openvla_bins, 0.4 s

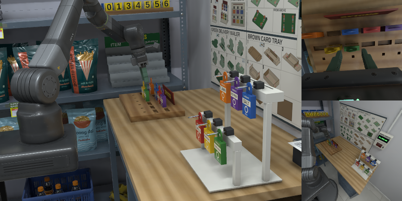R -26 -105 1772, 22 93 29, 20 25 -95, 48. Base. Camera 504, -6 -96 -27

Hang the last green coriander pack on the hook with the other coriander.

130 148 134 128 128 128 111 128 128 128
